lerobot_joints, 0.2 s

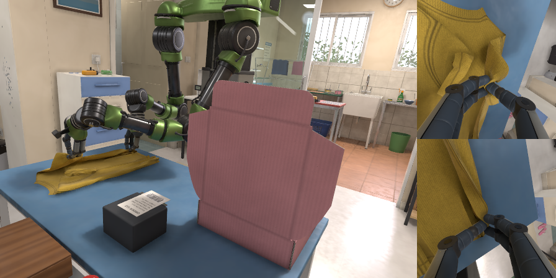R joints -21 -21 134 15 -100 117, 318 -158 784, 7 -37 -93, -8 -93 36, 0, tips 0 -8 145, 12 4 147, -12 2 146. L joints -19 20 87 52 -72 124, 590 -86 825, 7 -37 -93, 25 -89 38, 0, tips 0 8 144, 12 -3 146, -12 -3 146. Torso joints 537. Base. Camera 880 909 1188, -68 -68 -28, -72 69 8
{"right_j1.pos": -20.6, "right_j2.pos": -21.0, "right_j3.pos": 134.4, "right_j4.pos": 15.0, "right_j5.pos": -100.4, "right_j6.pos": 117.1, "right_grip.pos": 0, "right_thumb_x.pos": 0.0, "right_thumb_y.pos": -8.4, "right_thumb_z.pos": 144.6, "right_index_x.pos": 11.5, "right_index_y.pos": 3.6, "right_index_z.pos": 146.8, "right_middle_x.pos": -11.5, "right_middle_y.pos": 2.0, "right_middle_z.pos": 145.7, "left_j1.pos": -18.7, "left_j2.pos": 20.1, "left_j3.pos": 87.2, "left_j4.pos": 51.8, "left_j5.pos": -71.8, "left_j6.pos": 123.9, "left_grip.pos": 0, "left_thumb_x.pos": 0.0, "left_thumb_y.pos": 8.4, "left_thumb_z.pos": 144.2, "left_index_x.pos": 11.5, "left_index_y.pos": -3.0, "left_index_z.pos": 146.4, "left_middle_x.pos": -11.5, "left_middle_y.pos": -3.1, "left_middle_z.pos": 146.0, "t1.pos": 537.2, "forward.pos": 0.0, "left.pos": 0.0, "turn_left.pos": 0.0}

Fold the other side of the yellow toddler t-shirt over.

{"right_j1.pos": -25.1, "right_j2.pos": -20.1, "right_j3.pos": 133.2, "right_j4.pos": 10.5, "right_j5.pos": -101.3, "right_j6.pos": 119.2, "right_grip.pos": 0, "right_thumb_x.pos": 0.0, "right_thumb_y.pos": 21.4, "right_thumb_z.pos": 125.4, "right_index_x.pos": 11.5, "right_index_y.pos": -22.0, "right_index_z.pos": 131.3, "right_middle_x.pos": -11.5, "right_middle_y.pos": -19.7, "right_middle_z.pos": 132.7, "left_j1.pos": -16.0, "left_j2.pos": 17.5, "left_j3.pos": 87.9, "left_j4.pos": 56.9, "left_j5.pos": -70.2, "left_j6.pos": 120.5, "left_grip.pos": 0, "left_thumb_x.pos": 0.0, "left_thumb_y.pos": -21.3, "left_thumb_z.pos": 125.3, "left_index_x.pos": 11.5, "left_index_y.pos": 21.6, "left_index_z.pos": 131.7, "left_middle_x.pos": -11.5, "left_middle_y.pos": 20.8, "left_middle_z.pos": 132.1, "t1.pos": 537.2, "forward.pos": 0.0, "left.pos": 0.0, "turn_left.pos": 0.0}
